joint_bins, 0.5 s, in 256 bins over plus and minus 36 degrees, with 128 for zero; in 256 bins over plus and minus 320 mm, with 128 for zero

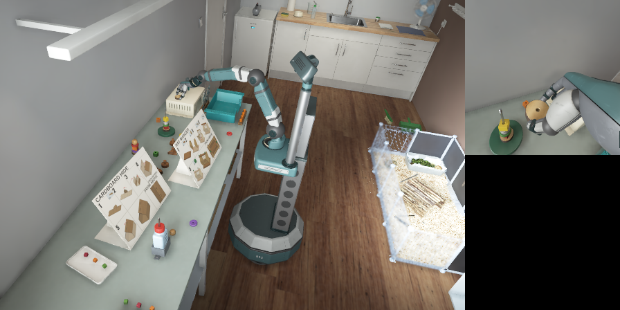R joints 12 23 86 24 45, 728 -113 1042, 37 35 -86, 68 -73 0, 27, tips 15 17 125, 15 73 125, 7 45 62. Torso joints 514. Base. Camera -3 1747 2074, 14 -79 -60, -97 -23 8

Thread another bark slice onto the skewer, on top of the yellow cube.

116 153 105 126 129 31 128 128 128 128 128 128 128 128 128 128 128 128 128
